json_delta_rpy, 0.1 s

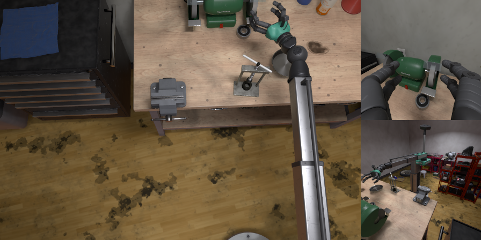R 137 -1234 259, 42 -89 -16, -91 -42 0, 88, tips 18 -52 147, 18 52 147, -18 52 147, -18 -52 147. Camera 460 -496 1255, 2 -26 -97, -100 -1 -1

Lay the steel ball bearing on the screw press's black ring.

{"arm": {"position": {"x": -0.3, "y": 0.1, "z": -8.3}, "rotation": {"roll": -0.2, "pitch": -0.1, "yaw": 0.0}}}
